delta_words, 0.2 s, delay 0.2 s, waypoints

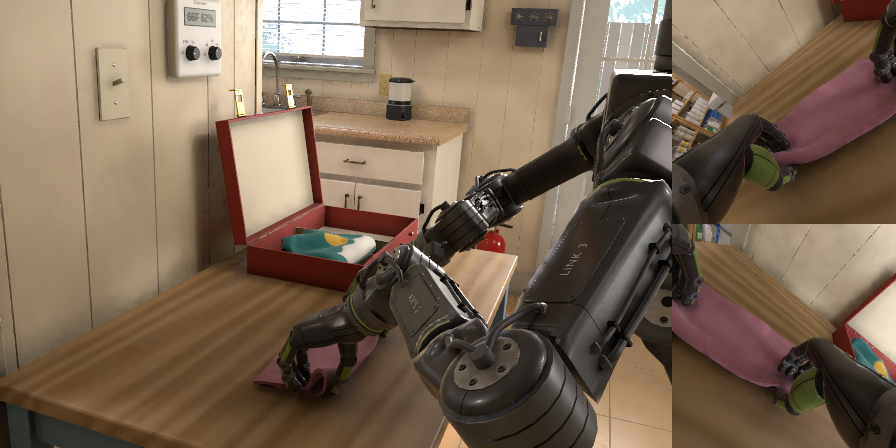R 76 444 965, -13 99 -2, -93 -12 34, 28, tips 15 26 124, 21 68 126, 4 69 125, -13 67 122, -28 68 110. L -3 444 782, -7 99 10, 90 11 -42, 26, tips 15 -27 124, 21 -68 125, 4 -69 125, -13 -66 122, -27 -68 109. Base. Camera 461, 1 27 96, 100 -4 0

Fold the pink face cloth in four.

R right 1 down 3 tipaway 0 close 24t502517496i500491498m500495499r500496500l500496500 L down 3 tipaway 0 close 26t502483496i500509498m500506500r500503500l500503500 B500500500
